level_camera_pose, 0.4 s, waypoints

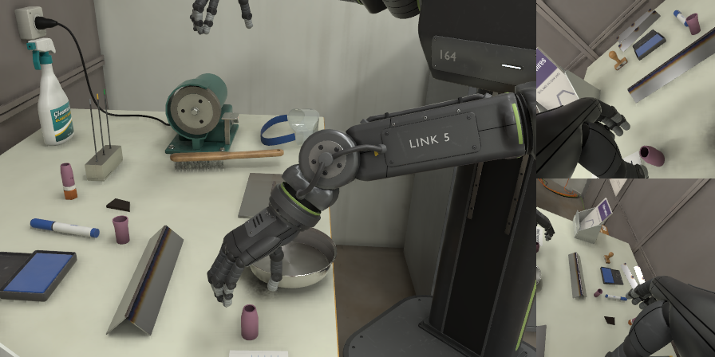R -73 130 922, 0 100 0, -76 0 -65, 81, tips 13 -10 103, 18 89 104, 3 90 105, -11 90 102, -24 88 86. L -21 396 512, 0 100 0, 98 0 20, 48, tips 13 -10 105, 18 -70 106, 3 -70 105, -10 -71 102, -23 -72 92. Camera 479, 0 43 90, 100 -1 0
R482532480500600500424500435081t500500500i500500500m500500500r500500500l500500500 L495599378500600500598500520048t500500500i500500500m500500500r500500500l500500500

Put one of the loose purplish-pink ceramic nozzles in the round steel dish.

R482533481500600500424500435081 L494601378500600500598500519048t500501500i500501500
